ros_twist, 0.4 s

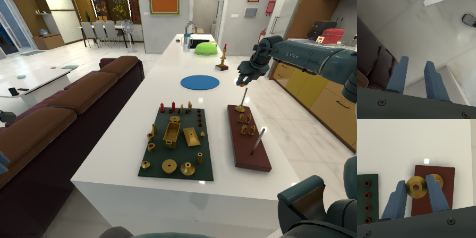R 600 -569 200, 48 -14 -87, -28 -96 0, 31. L 530 361 121, 0 1 -100, -97 -25 0, 27. Base. Head -22 38. Camera 109 -32 486, 73 -29 -62, -37 -93 0

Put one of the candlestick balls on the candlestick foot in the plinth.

right_twist: {linear: {x: -0.016, y: -0.063, z: -0.011}, angular: {x: 0.01, y: 0.00, z: -0.12}}
right_gripper: {position: 0.000}
left_twist: {linear: {x: 0.000, y: 0.000, z: 0.000}, angular: {x: 0.00, y: 0.00, z: 0.00}}
left_gripper: {position: 0.027}
cmd_vel: {linear: {x: 0.000, y: 0.000}, angular: {z: 0.000}}
head: {pan: 0.00, tilt: 0.00}
